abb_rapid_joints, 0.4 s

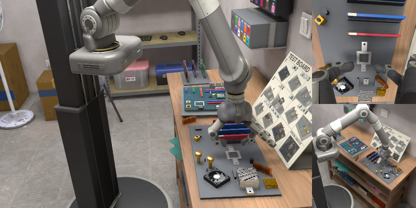R joints 12 51 -3 100 -2 33 -47, 601 -134 56, 2 1 -100, 94 33 2, 48, tips 0 -37 158, 30 122 159, 0 35 160, -30 124 157. Torso joints 879. Base. Camera 713 -1104 717, -33 83 -46, 94 34 -7
MoveAbsJ [11.9,51.1,-3.1,99.7,-1.8,33.0,-47.3], vmax, fine, tool0;
g_MoveTo 48.0;
Set_thumb [0.0,-36.7,158.4];
Set_index [30.3,122.4,159.1];
Set_middle [0.0,34.6,160.3];
Set_ring [-30.3,124.4,157.3];
Set_torso [878.6];
Set_base [0.0,0.0,0.0];

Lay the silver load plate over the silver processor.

MoveAbsJ [12.3,51.9,-2.7,99.0,-2.1,32.8,-48.2], vmax, fine, tool0;
g_MoveTo 47.8;
Set_thumb [0.0,-36.4,158.9];
Set_index [30.3,125.4,156.2];
Set_middle [0.0,34.3,160.2];
Set_ring [-30.3,124.1,157.5];
Set_base [0.1,0.0,0.0];
